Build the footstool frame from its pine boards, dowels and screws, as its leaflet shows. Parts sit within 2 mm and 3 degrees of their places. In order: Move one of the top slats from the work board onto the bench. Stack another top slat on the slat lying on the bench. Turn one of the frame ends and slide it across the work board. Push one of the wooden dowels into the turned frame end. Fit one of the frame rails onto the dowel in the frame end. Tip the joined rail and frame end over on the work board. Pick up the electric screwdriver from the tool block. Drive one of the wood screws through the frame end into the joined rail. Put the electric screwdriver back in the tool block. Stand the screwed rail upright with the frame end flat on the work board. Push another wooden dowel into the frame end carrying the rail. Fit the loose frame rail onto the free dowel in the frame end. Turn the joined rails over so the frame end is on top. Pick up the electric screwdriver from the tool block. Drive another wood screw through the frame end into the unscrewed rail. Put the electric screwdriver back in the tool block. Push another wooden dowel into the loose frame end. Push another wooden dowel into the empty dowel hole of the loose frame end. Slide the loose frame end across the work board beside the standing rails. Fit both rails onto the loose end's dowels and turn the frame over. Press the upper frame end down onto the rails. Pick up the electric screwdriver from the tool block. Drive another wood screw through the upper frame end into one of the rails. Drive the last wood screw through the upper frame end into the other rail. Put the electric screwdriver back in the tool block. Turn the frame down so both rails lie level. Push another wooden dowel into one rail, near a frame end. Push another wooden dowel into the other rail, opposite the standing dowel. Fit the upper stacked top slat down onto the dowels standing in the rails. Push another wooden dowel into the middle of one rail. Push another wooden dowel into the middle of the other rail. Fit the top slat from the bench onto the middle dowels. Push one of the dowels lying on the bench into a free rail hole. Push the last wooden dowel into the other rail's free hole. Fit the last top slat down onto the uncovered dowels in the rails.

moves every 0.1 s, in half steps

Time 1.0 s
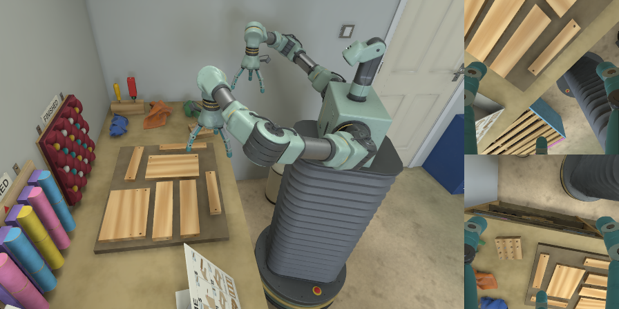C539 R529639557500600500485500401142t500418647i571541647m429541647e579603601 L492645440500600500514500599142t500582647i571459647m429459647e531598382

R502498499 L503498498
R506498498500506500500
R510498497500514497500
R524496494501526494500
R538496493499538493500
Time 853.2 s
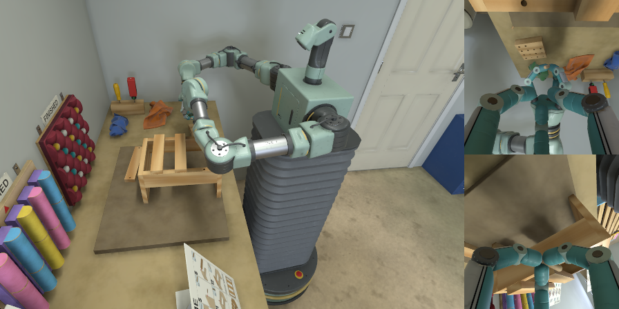C539 R461674527510582444555448434004t500492631i509505632m491505632e509623606 L469650509488572569421535450018t500517646i515492646m485492646e503631408

R529444462483540465500e508492507
R527448466483538465500e506494505
R525454470484536467500t500500501e506494505
R518466478488528471500
R512478486490520477500
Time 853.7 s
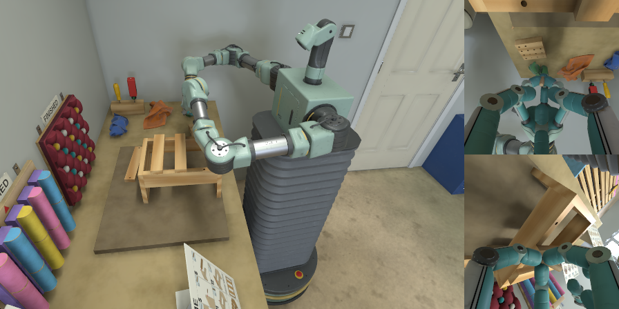C539 R466663520512572432520431431004t500491632i509505632m491505632e511621608 L469650509488572568421535450018t500517646i515492646m485492646e503631408

R505490494495512486500t500501499
hold
hold
hold
L501508514494500499500
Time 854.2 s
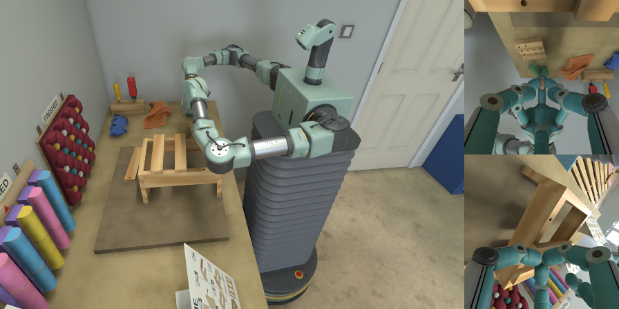C539 R467662519512569429512428432004t500491632i509505632m491505632e512622608 L468650509488572568421535450018t500517646i515492646m485492646e503631408

L498522530489500499500
L495530539
L496530534
L499520518498498501500
L502508506
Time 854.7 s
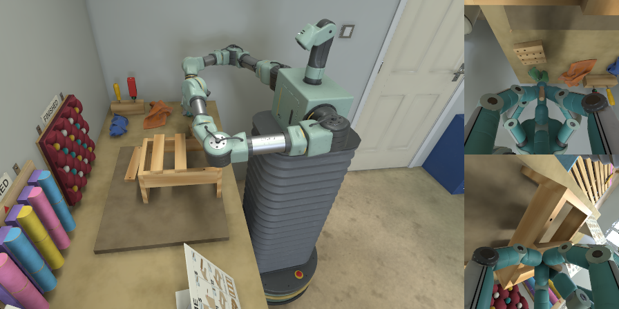C539 R467663519512569429512428432004t500491632i509505632m491505632e512622608 L467656516489576565421533448018t500517646i515492646m485492646e501631415

hold
R505496496
hold
Lt500496500i497502500m503502500
Li496502500m504502500
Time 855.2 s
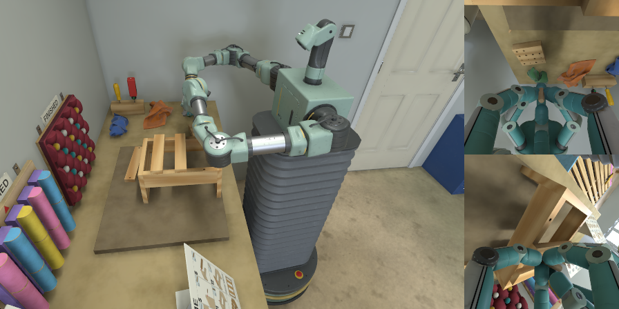C539 R467662519512570429512428431004t500491632i509505632m491505632e512622608 L467656516488576564421532447017t500517646i515492646m486492646e501631416

Lt500495500
Lt500495500i495502500m504502500
Lt500495500i495502500m504502500
Lt500495500i495502500m504502500
Li495502500m504502500
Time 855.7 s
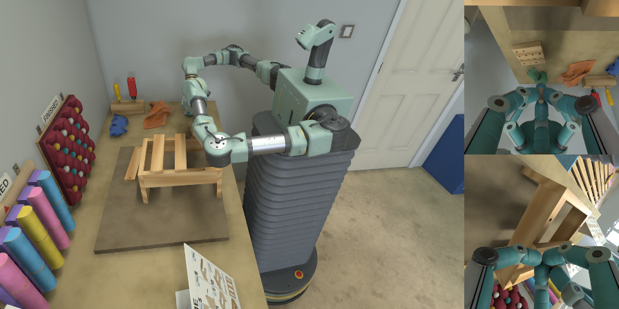C539 R467662519512570429512428432004t500491632i509505632m491505632e512622608 L467656515488576564422532447006t500511647i511495647m491495647e501631415

Lt500499499i498500499m501500500
Lt500495497i494503496m505503497
Lt500492495i490505493m509505494
Lt500494497i493504496m506503496
Lm505503497
hold
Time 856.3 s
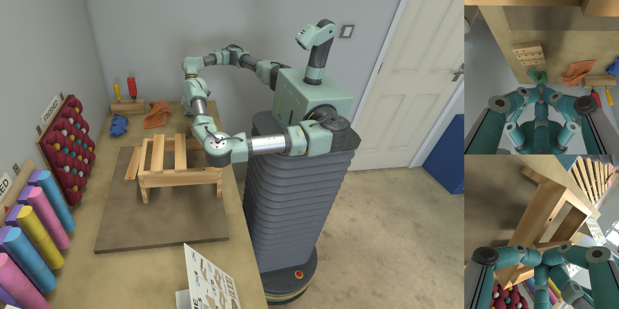C539 R467662519512569429512428432004t500491632i509505632m491505632e512622608 L467656515488576564422532447003t500510647i510495647m492495646e501631415

Li493504497m506504497
Lt500494497i492504496m507504496
Lt500493497i491505495
Ri495500498m505500498 Lt500492496i489506494m509505494
Rt500500499i498500499m502500499 Lt500488494i485508491m513508491
Rt500499500i501500500m499500500 Li484508490m514508491
Rt500497500i502501500m498501500
Rt500496500i503502500m497502500 Lt500490495i487507492m511506493
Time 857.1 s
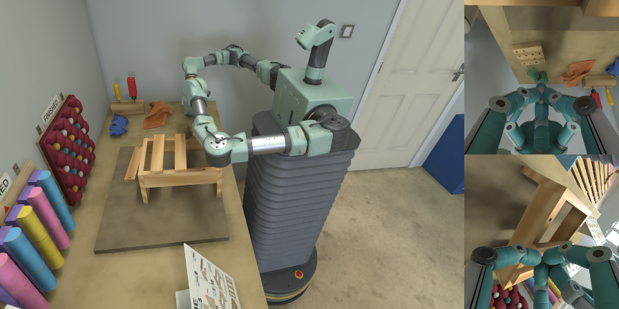C539 R467662519512569429512428432006t500490632i510505632m490505632e512622608 L467656516488576564421532447002t500509646i509495647m493496646e501631415

Rt500495500i504503500m496503500 Lt500492496i489506494m509505495
Rt500493501i506504501m493505501
Ri506504501m493505502
Ri505504501m493505502
Ri502502500m495505501
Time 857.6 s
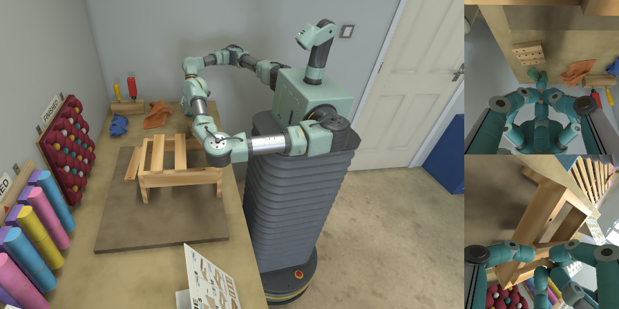C539 R467663519512569429512428432022t500482633i517509633m482509632e512622608 L467656516488576564421532447003t500509646i509495647m493496646e501631415

Ri499500500
Rm501501500
Rm503498500
R502498503
R501500507m503498500
R501502517
